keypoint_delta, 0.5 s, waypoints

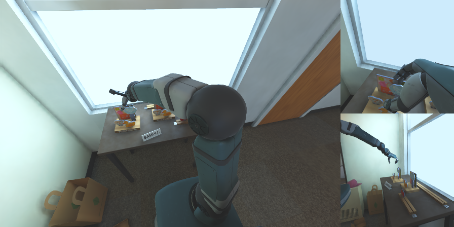R -272 436 499, -54 84 -6, -7 3 100, 52, tips 15 13 124, 24 80 125, 6 80 125. Camera 664, 0 71 70, 100 0 0

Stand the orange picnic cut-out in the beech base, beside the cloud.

R542483457500498494501500503t500500500i500501500m500500500
